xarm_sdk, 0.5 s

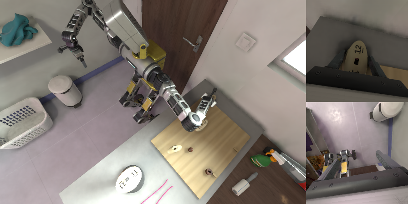R 327 -332 962, 0 0 -100, 0 -100 0, 110. L -300 477 821, -71 0 -71, 1 100 0, 70. Base. Camera 477 542 1827, -35 -30 -89, -75 66 8
right.set_servo_cartesian([327.3, -331.7, 961.8, -180.0, 0.0, 0.0])
right.set_gripper_position(850)
left.set_servo_cartesian([-299.8, 477.3, 820.8, -179.8, -45.0, 179.6])
left.set_gripper_position(539)
base.move(0.0, 0.0, 0.0)

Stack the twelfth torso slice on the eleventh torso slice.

left.set_servo_cartesian([-277.4, 486.1, 904.7, -179.8, -45.0, 174.5])
left.set_gripper_position(462)
base.move(0.2, 0.0, 0.0)
